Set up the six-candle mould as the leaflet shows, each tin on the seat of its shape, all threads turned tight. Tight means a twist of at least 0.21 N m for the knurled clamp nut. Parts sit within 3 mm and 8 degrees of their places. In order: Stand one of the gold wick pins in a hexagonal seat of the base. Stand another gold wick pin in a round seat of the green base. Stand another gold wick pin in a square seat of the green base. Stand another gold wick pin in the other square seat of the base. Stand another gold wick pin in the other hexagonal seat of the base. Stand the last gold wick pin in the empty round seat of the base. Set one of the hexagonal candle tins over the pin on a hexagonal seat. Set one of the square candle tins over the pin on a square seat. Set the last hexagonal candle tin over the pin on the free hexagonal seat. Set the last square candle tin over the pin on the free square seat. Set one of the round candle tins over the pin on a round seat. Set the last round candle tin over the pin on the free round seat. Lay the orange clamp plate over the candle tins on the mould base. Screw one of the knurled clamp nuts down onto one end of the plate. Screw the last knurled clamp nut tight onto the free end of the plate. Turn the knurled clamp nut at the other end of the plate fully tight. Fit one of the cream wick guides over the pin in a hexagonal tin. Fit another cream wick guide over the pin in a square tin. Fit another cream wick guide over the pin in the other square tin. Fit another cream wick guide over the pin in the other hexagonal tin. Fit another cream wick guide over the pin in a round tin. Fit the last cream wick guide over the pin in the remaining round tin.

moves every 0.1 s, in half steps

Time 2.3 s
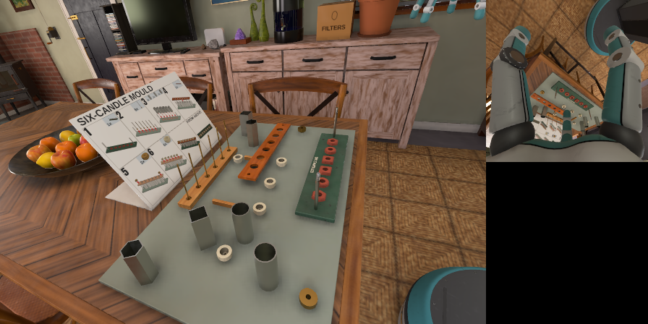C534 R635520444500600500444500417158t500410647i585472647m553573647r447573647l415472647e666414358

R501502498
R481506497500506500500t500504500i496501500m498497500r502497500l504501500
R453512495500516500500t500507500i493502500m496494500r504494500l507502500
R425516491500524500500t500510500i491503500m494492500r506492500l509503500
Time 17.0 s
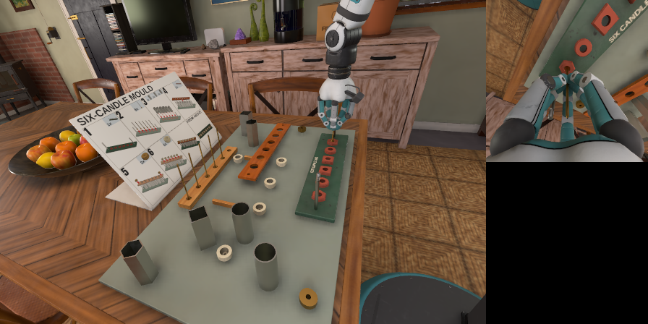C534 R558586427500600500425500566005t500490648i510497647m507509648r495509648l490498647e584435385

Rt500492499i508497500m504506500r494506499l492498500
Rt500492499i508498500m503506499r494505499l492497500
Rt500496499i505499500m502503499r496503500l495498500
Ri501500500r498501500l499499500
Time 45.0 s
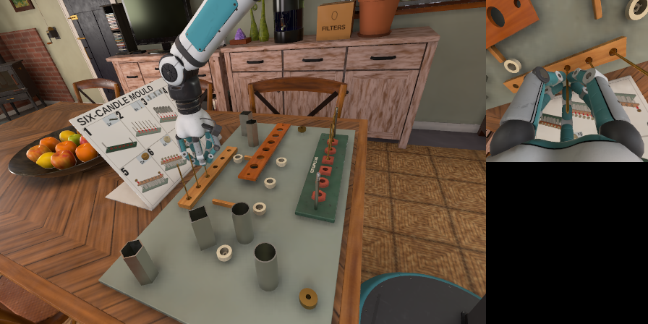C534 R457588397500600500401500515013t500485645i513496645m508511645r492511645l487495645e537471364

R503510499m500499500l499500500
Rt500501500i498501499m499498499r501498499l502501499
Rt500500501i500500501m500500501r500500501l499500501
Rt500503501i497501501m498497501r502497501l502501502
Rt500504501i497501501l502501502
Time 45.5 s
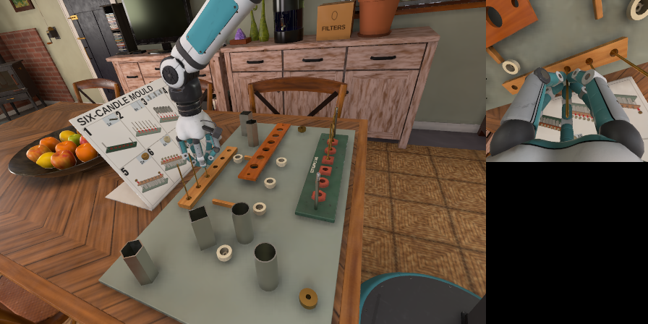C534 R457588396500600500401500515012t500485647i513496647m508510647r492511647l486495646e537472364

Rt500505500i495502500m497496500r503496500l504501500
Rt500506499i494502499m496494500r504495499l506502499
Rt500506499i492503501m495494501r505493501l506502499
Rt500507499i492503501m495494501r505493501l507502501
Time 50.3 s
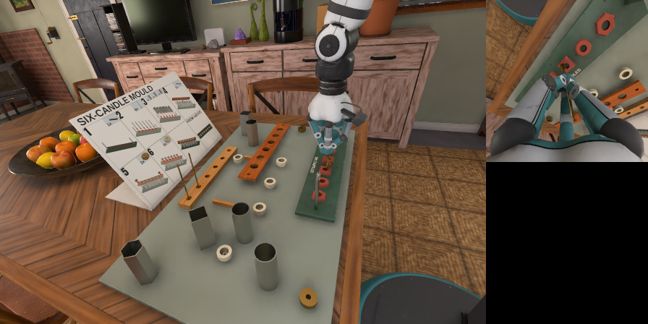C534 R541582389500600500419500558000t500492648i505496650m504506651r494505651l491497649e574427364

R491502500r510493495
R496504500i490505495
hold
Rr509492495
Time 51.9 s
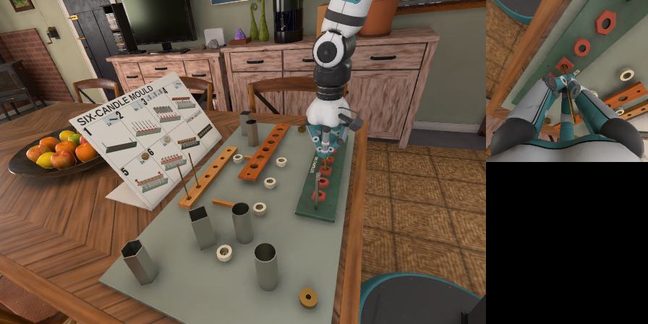C534 R541585390499600501419499558000t500493647i506498650m504507651r495507651l492498648e572429366

R505496498
hold
hold
hold
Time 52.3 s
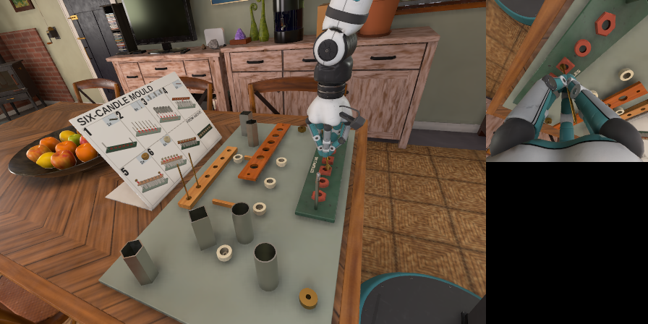C534 R541584389500600500419500558000t500493648i506497650m504506651r495506651l492498648e572429365

hold
hold
Rm494489494r507489494
hold
hold
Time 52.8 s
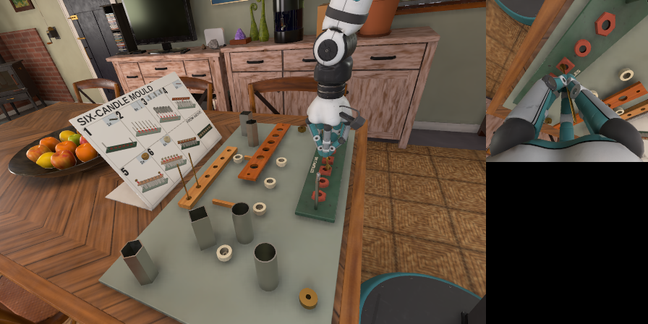C534 R541584389500600500419500558000t500492648i506497650m504506651r495506651l492497648e572429365

R497502501
R494502503
R495502502
R497500501
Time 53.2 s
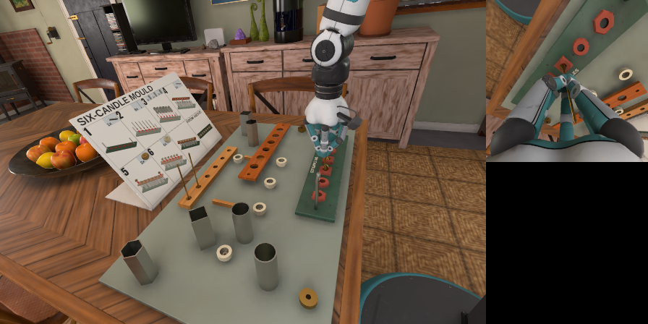C534 R540584390500600500418500558000t500492648i506497650m504506651r494505651l492497648e572429365

hold
hold
Rm495490495
R502500501
R502504501
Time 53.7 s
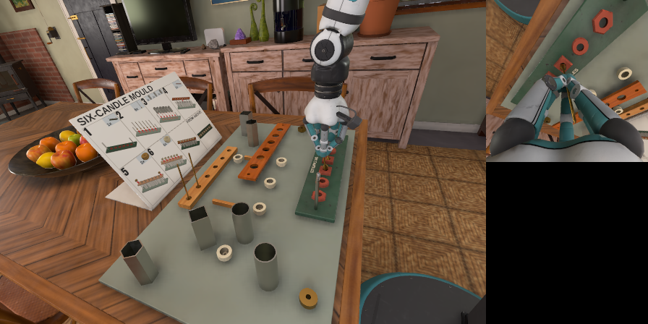C534 R540584390500600500418500558000t500492648i506497650m504506650r494505651l492497648e572429365

R504510500
R512514495
R517514494
R516510495
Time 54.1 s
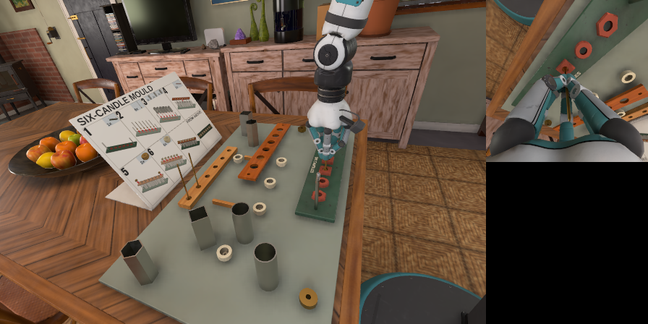C534 R541586389500600500418500558000t500492648i506497650m504505650r494505651l491497648e571430366

Rt500507496l506503496
R503502499
hold
hold
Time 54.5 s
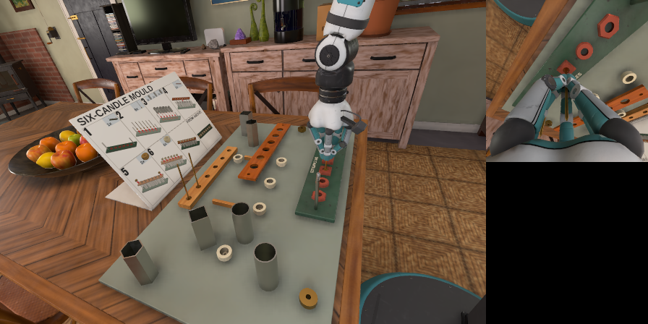C534 R542587389500600500419500558000t500492648i506497650m503506650r494505651l491497648e571430366

hold
Rt500504498i495502498m498495498r503495498l503501499
R503500499t500501500i501500500m500501500r500501500l501500500
Rt500499500l499500500
Ri503499499m502502499r498502499
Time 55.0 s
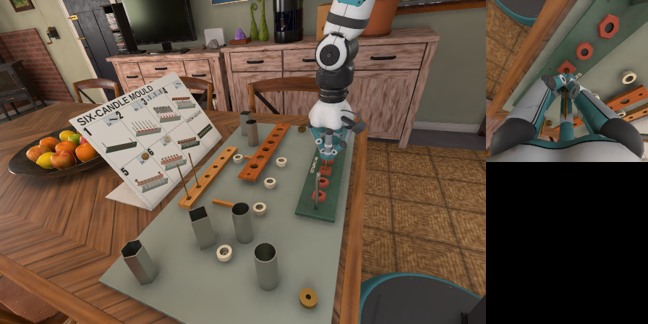C534 R542587389500600500419500558001t500490649i506496650m503506650r494506651l490496649e571430366

R502502501t500499499i506499500m504505500r497504500l499500499
Rt500499499i507498500m504506500r496506500l499500499
Rt500495499i507498497m504506497r496506496l495499499
Rt500493499i507499497m504505497r498505496l493498499
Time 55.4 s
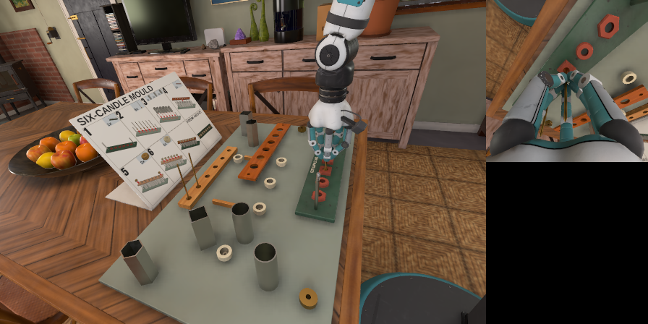C534 R542587389500600500418500558009t500488648i512495650m507510649r491510650l488496648e571430366

Ri505499497m504504497r498505497
Rr499503499l497499499
R502496501t500499500l499500500
R502470501m500501500
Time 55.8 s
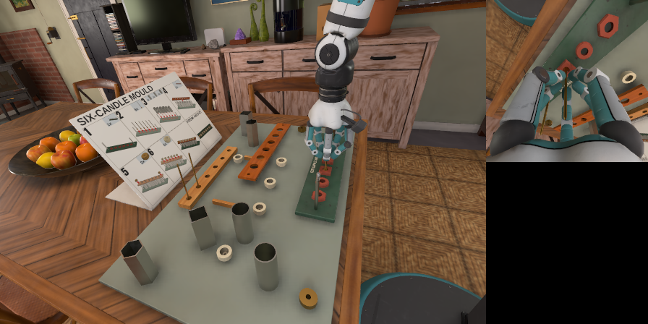C534 R542586389500600500418500558019t500482647i516495647m510514646r490514646l483495647e571430366

R503440499
R503416499l501500500
R496408500t500501500
R475412500498496499500
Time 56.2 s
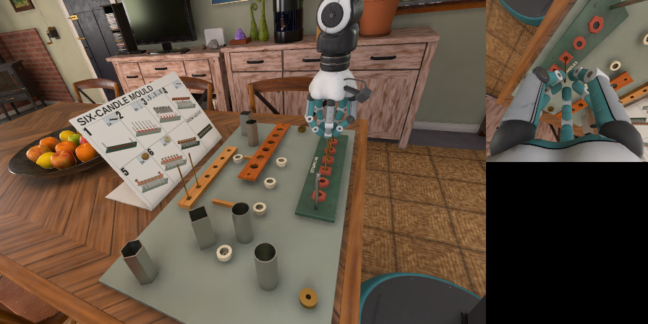C534 R542569389499600501419499558019t500483647i517495647m510514646r490514646l484495647e583420357

R451426498498492499500
R424458497498488499500
R408488497500486500500
R399506497500486500500
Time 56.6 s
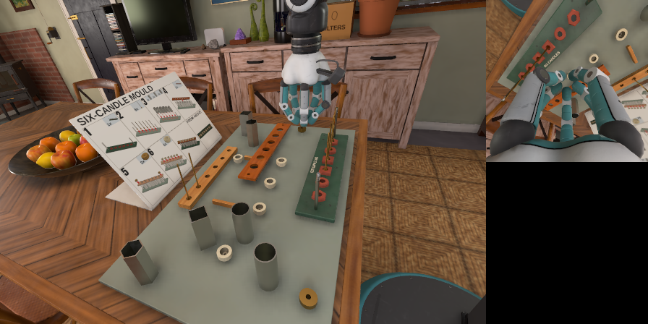C534 R526559388500600500414500551018t500483647i517494647m510514646r490514646l484495647e582419353

R399510497500484500500
R401510498500484500500
R401510498499484502500
R402512496499484502500
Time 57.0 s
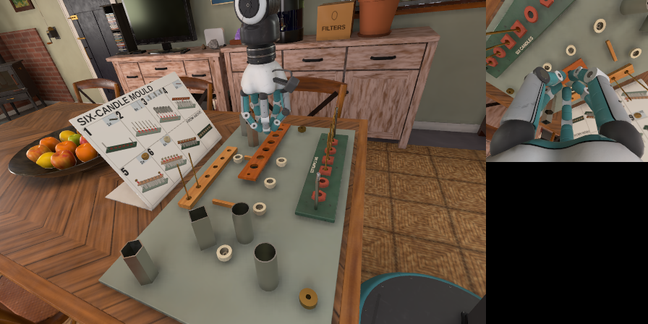C534 R501561387501600500408501539018t500483647i517494647m510514646r490514646l484495647e568427355

R402512496499486502500
R402510496501486503500
R402510496501484503500
R402510496499484502500
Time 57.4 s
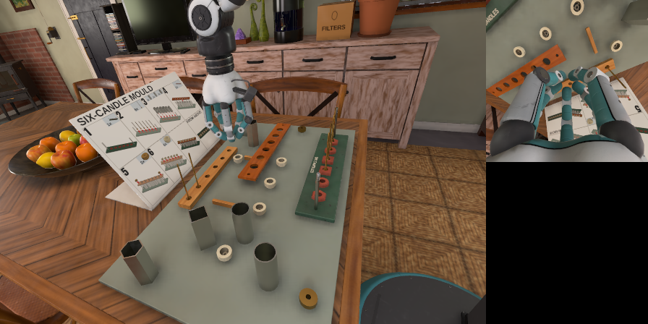C534 R479563386501600500404501528018t500483647i517494647m510514646r490514646l484495647e555438356

R401510498499486502500
R401510498501486503500
R406512496501486503500
R422514496501488503500
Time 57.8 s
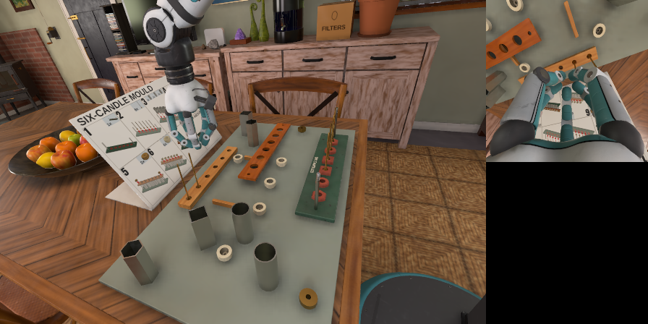C534 R457566385500600500402500518018t500483647i517495647m510514646r490514646l484495647e544453357

R444514499500490500500
R472508501
hold
R503498499501500503500
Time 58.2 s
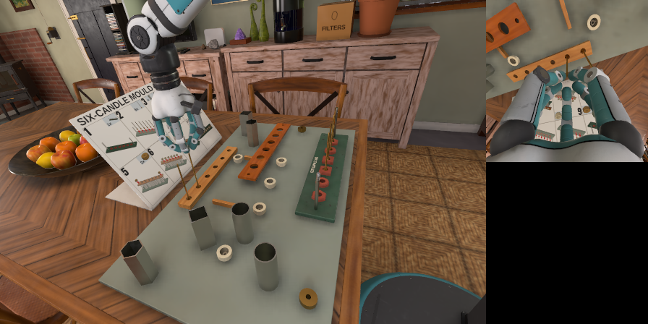C534 R452567385501600500401501515018t500483647i517494647m510514646r490514646l484495647e539461357

hold
hold
R504502502
hold
hold
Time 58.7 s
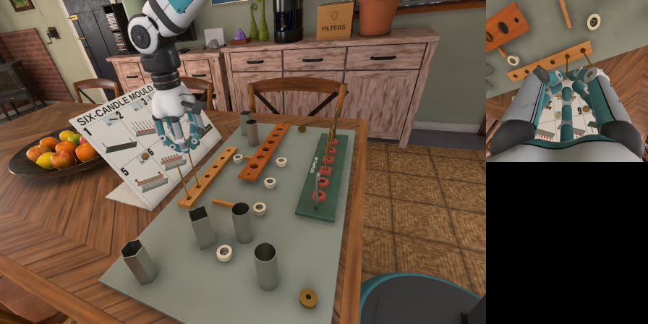C534 R452567385500600500401500515018t500483647i517494647m510514646r490514646l484495647e539461357

hold
hold
R502526501
R502552501
R503570499
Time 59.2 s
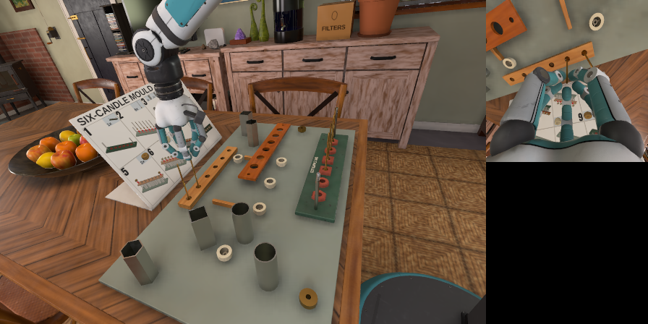C534 R451574385501600500401501515018t500483647i517494647m510514646r490514646l484495647e538464357

R504572500t500502500i498501500m500499500r501499500l502501500
R504566500t500502499i499500499l502501499
R504552502t500504498i495502498m498496498r503496498l505502498
R502530501t500501500i499500500m500499500r501500500l501500500
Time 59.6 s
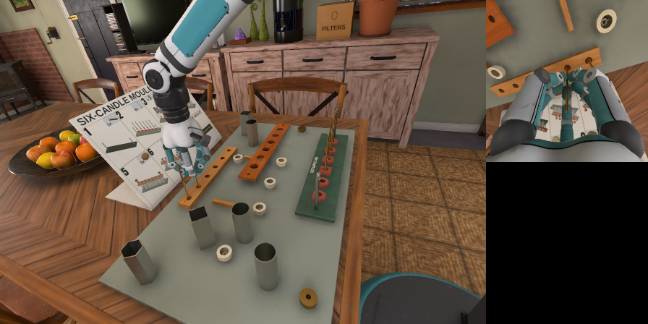C534 R452588385501600500401501515013t500486646i514495645m509512646r491512646l487496646e535472358

Rr501500500
Rt500502500i498501499m498498499r502498499l503501499
Rt500501501i500500501m500500501r500500501l501500501
Rt500504500i497501501m498498501r501497501l504501501
Rt500505500i497501501m498498501r501497501l504501501
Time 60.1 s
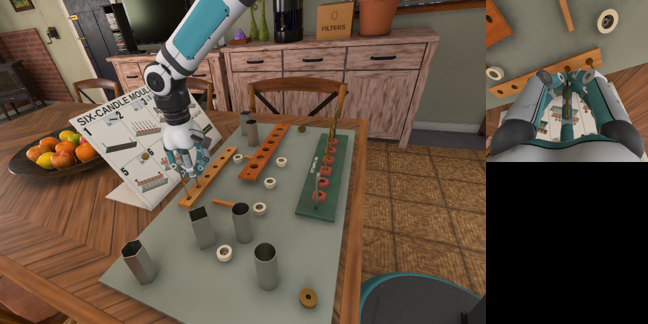C534 R452588385500600500401500515011t500487647i514496647m509512647r492511647l488496647e535473358

Rt500506500i495502500m497496500r503496500l506502500
Rt500506499i494502499m497495499r504495499l508502501
Rt500506499i493502500m496495500r504494500
Ri492502501m496494500r505493501
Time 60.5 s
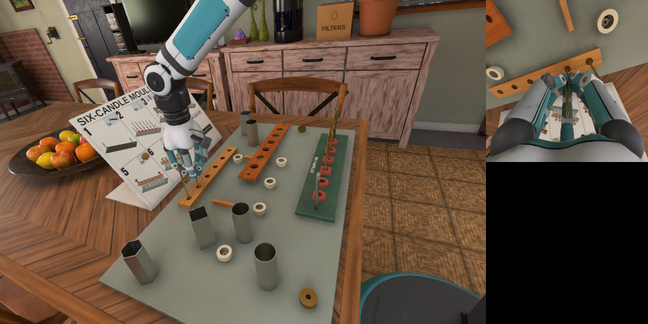C534 R452588385500600500401500515006t500490649i511497649m507510648r494510649l490497651e535473358

Rt500506498i492502500m495493501l507502498
Rt500509496i490503494m494492495r506491494l512503495
Ri490503494r506491494
Rt500508496i491504495m495493492r506491494l512503494
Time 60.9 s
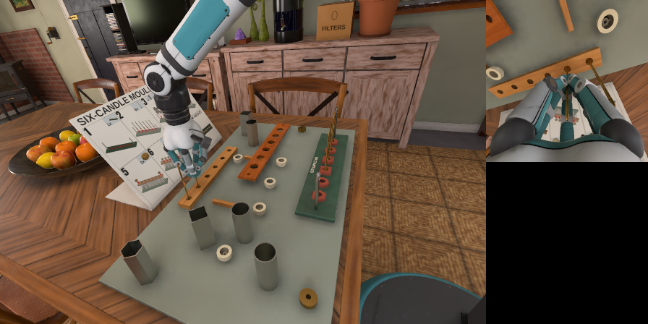C534 R452588385500600500401500515000t500493648i507497649m505507649r495507650l492498651e535473358

R504496500m496495495
R507466499
R514436496
R540426490
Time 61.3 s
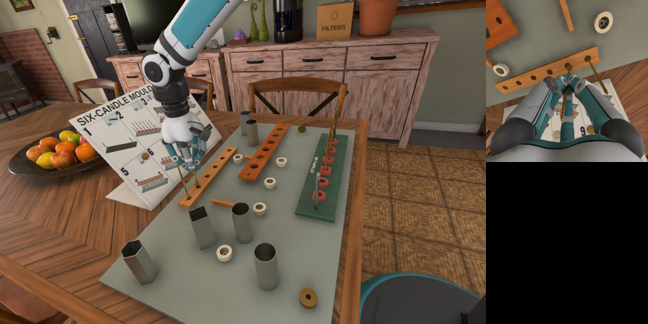C534 R452583385500600500401500515001t500493648i507498650m505508648r495509650l491499651e537467357

R571436482
R592460478500498500500m496495497r506492495
R603486474r506491495
R608502473498498499500m497495497
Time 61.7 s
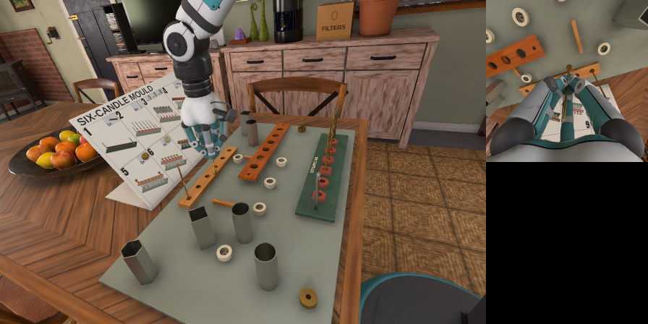C534 R471572380500600500401499514001t500494648i507498650m505508648r496508650l492499651e547447355

R608502473498498499500l511502495
R610502474
R611502472501498498500
R609504471501496498500r506490494
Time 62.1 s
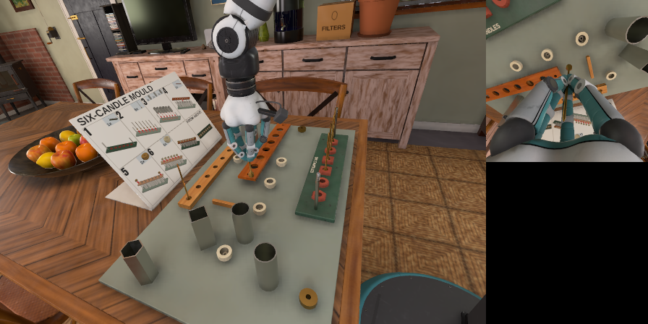C534 R491572375499600500401499513001t500494648i507498650m505508648r496509651l491499651e558434352

R608504473
R608502473498498499500
R607504472498498499500
R601514473
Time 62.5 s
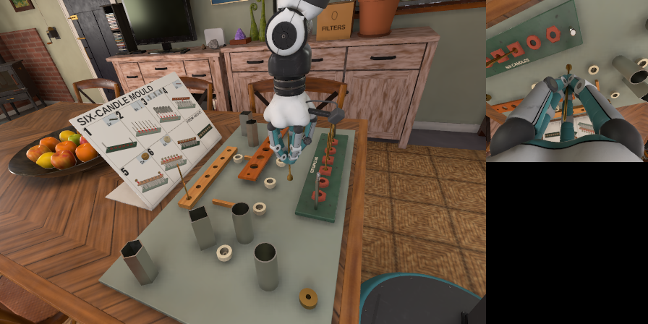C534 R518573368499600500401499510000t500494648i507498650m506507648r496508650l492499651e569425349

R590526477
R561542485500498500500
R531550494
R513536498499500497500
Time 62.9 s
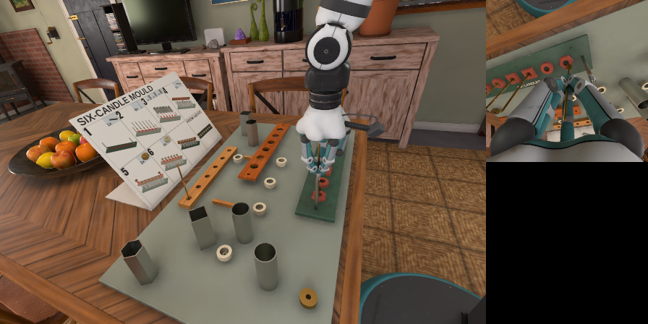C534 R531581364499600500400499509000t500494648i507498650m506507648r496508650l492499651e569425350

hold
hold
Ri491503495
hold
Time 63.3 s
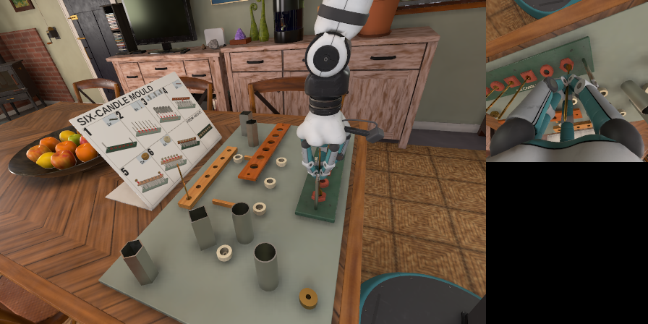C534 R531582364501600500400501510000t500494648i507498650m506507648r496508650l492500651e567426350

hold
hold
hold
R504502505
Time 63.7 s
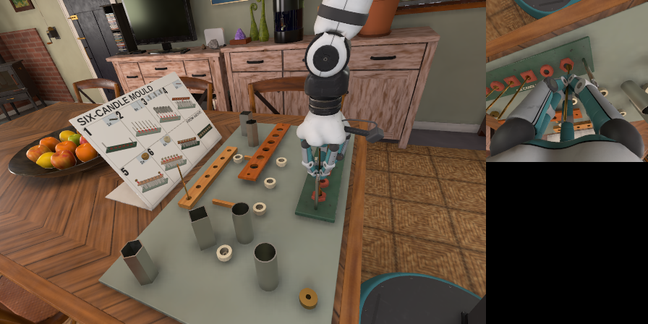C534 R531582364501600500400501510000t500494648i507498650m506507648r496508650l492500651e567426350

R506504510
R504504509
R503504506
R504504502
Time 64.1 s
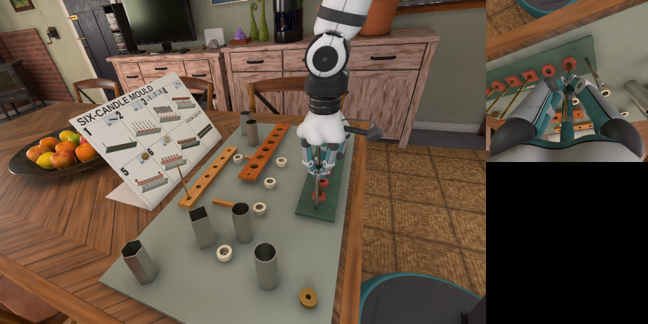C534 R532583366501600500400501510001t500494648i507498650m506507648r496508650l492499651e567427352

R502506501r507491495l512501495
R502506501i490503495m496495497l511502495
R502506501i492502496
R503508499r506491494
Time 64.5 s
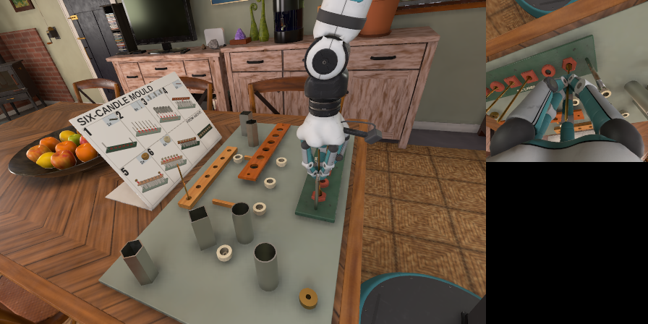C534 R532584366501600500400501510000t500494648i508498650m507507648r497508651l493500650e566428352

R503510499
R504514497i491503495
R505514496
R504510497
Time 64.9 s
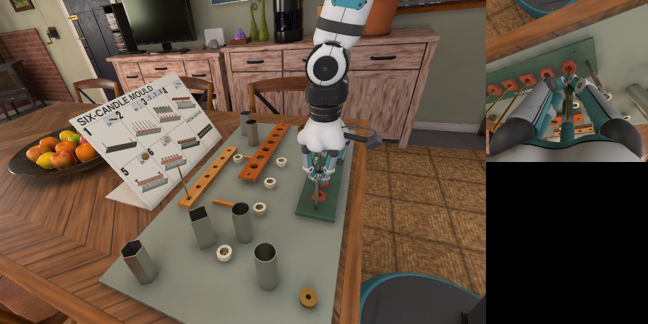C534 R532586365501600500400501510000t500494648i508498650m507507648r496508650l493500650e564429352

hold
hold
R502488501
R502474501
